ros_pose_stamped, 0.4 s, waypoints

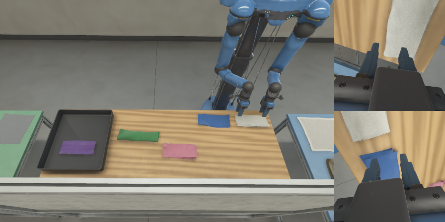R 424 -101 135, 30 0 -95, 95 0 30, 40. L 425 77 137, 31 0 -95, -95 0 -31, 40. Base. Camera 1159 -628 1278, -54 -1 -84, -3 100 1
right_pose: {position: {x: 0.4238, y: -0.1010, z: 0.1354}, orientation: {x: 0.698, y: 0.700, z: 0.107, w: 0.110}}
right_gripper: {position: 0.0402}
left_pose: {position: {x: 0.4252, y: 0.0769, z: 0.1366}, orientation: {x: -0.697, y: 0.700, z: -0.110, w: 0.109}}
left_gripper: {position: 0.0397}
base: {forward: 0.0000, left: 0.0000, turn_left: 0.000}

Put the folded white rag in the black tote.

right_pose: {position: {x: 0.4238, y: -0.1015, z: 0.1354}, orientation: {x: 0.698, y: 0.700, z: 0.108, w: 0.110}}
left_pose: {position: {x: 0.4251, y: 0.0762, z: 0.1369}, orientation: {x: -0.697, y: 0.700, z: -0.110, w: 0.109}}
base: {forward: -0.0020, left: 0.0255, turn_left: 0.000}
